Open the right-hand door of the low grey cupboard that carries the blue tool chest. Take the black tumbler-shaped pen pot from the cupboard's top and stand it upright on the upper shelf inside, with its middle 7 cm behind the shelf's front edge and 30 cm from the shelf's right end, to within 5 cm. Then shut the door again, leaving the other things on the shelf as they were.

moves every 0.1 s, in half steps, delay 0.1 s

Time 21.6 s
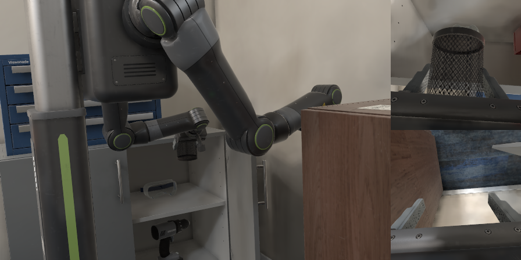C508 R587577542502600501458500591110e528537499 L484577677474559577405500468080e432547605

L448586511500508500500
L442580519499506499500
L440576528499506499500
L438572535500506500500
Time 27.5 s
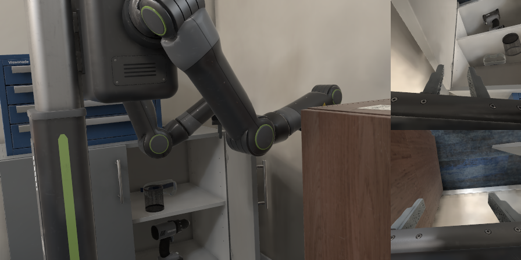C508 R587577542502600501458500591110e528537499 L528559634499579561400500498040e468551578

L599492487493466499500
R499498499 L597494489491466497497
L593496487491464494500
L585502484491464494500
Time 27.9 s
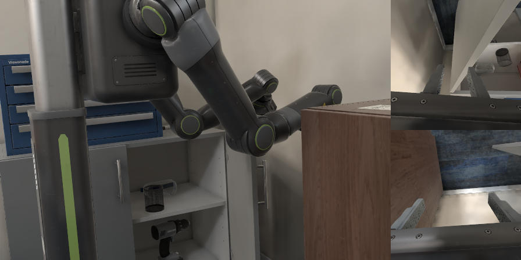C508 R587577542502600501458500591110e528537499 L550557631484582554404499473040e492537584

L568514476491466494500
L548528468491466494500
L523544459493464493500
L503558450491464492500
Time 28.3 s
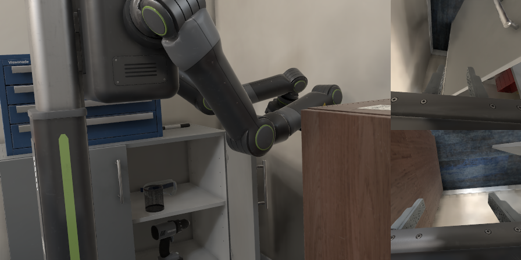C508 R588577542502600501458500591110e528537499 L566560626472586543415499447037e509519587

L493566446491464492500
L486568445493464493497
L483570442494466492500
L484570445494466492500
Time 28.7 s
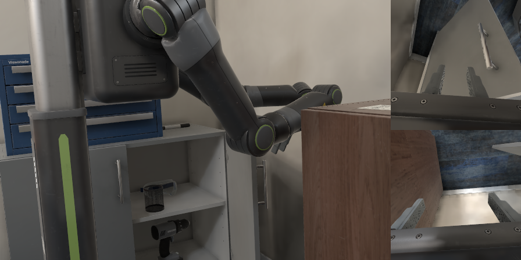C508 R587577542502600501458500591110e528537499 L566575615466589530433500425037e512516585

L481564451494466492500
L475556462496472493500
L459544482497482494500
L446530504499490496500
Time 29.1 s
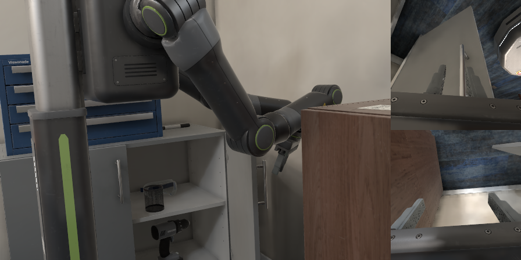C508 R587577542502600501458500591110e528537499 L562590604465592518454500411034e511518582

L448520514
L461510515500498500500
L478502509
hold
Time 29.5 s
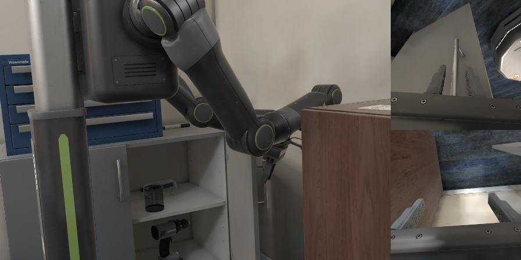C508 R587577542502600501458500591110e528537499 L552595606466593516458500409034e500531582

L497498500
L497498500500500500466
hold
hold
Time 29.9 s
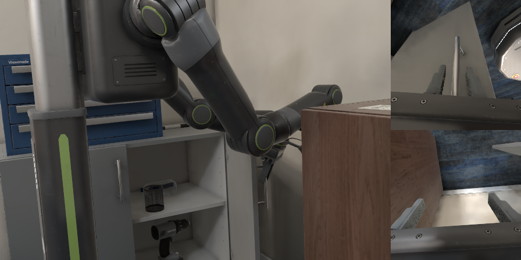C508 R587577542502600501458500591110e528537499 L551595607466593515459500409034e499532582

hold
hold
hold
hold
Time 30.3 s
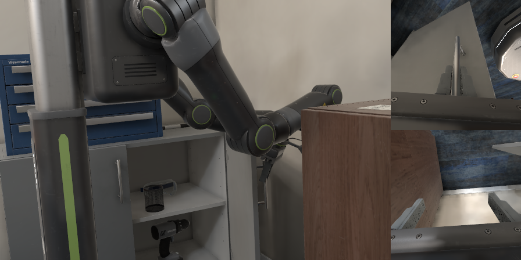C508 R587577542502600501458500591110e528537499 L551595607466593515458500409011e499532582

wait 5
L497498500
L496500501
hold
hold
L472500498500506500500
L442500494500510500500
L414500492500514500500
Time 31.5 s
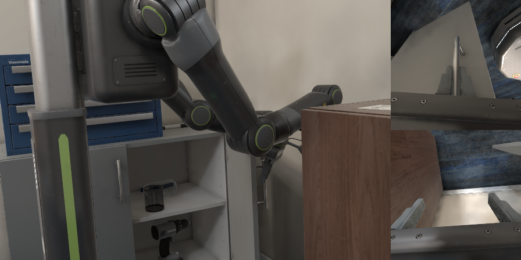C508 R588577542502600501458500591110e528537499 L549595606466593516456500410012e496534581

L398500493501516501500
L391500500501516501500
L391500506501516501500
L391500512501518501500
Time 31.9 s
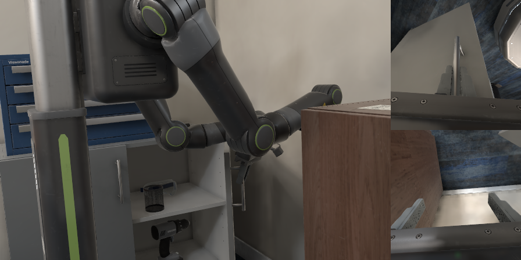C508 R587577542502600501458500591110e528537499 L529595605469593520445500417012e476548571

L391500517501518501500
L393500524501518501500
L394500529501518501500
L396500536501518501500
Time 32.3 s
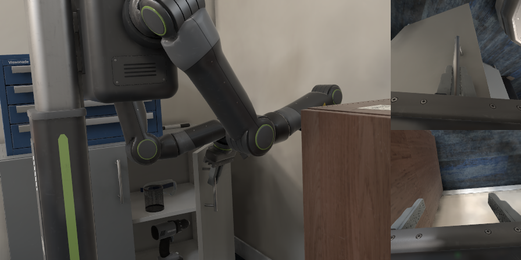C508 R587577542502600501458500591110e529537499 L506595608472593525433500426012e454555565

L399500541500518500500
L402498547500518500500
L405498552501518501500
L408498558501518501500
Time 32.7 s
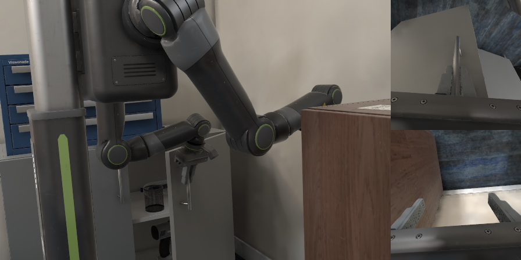C508 R587577542502600501458500591110e529537499 L484595617476593528423500436012e431556570

L412498562501518501500
L416500566501518501500
L419500569501518501500
L428500572501518501500
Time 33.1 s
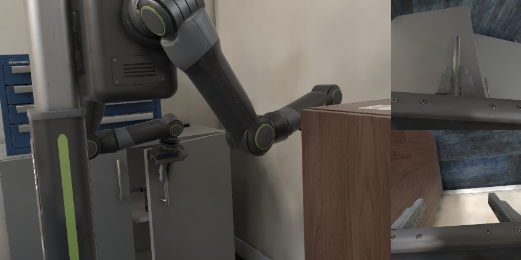C508 R587577542502600501458500591110e529537499 L464595631481593532414500448012e406548586

L436500569501516501500
L451500556503512500500
L465500539501508501500
L476500527500504500500
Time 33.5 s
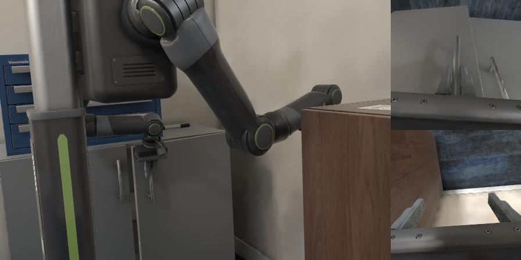C508 R587577542502600501458500591110e529537499 L450595646485593534408500461012e390534602

L481500523500502500500
L482500522501502501500
L482500519501502501500
L483500517500502500500
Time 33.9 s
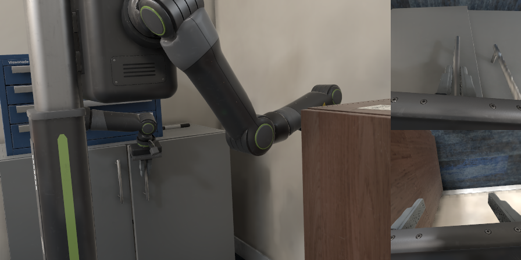C508 R587577542502600501458500591110e529537499 L446595652487593535406500465012e386527608

L485498516500502500500
L492498506
hold
hold
